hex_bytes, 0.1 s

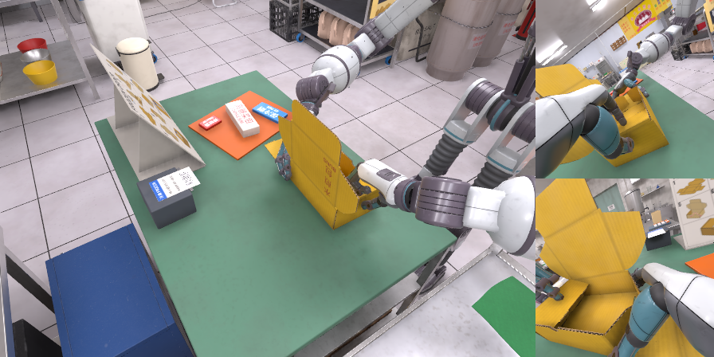R 120 706 724, 37 61 -70, -88 -1 -47, 119, tips 19 -24 145, 30 141 146, 7 138 151. L 221 649 557, -19 94 27, 53 33 -78, 16, tips 22 -33 153, 23 -84 155, 9 -55 93. Base. Camera 731, -1 72 69, 100 1 0

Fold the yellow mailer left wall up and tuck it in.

8008008008008008000008007E77FF8008127FE80080080080380181F7858087FDDE8800800800800800800800800800800800800
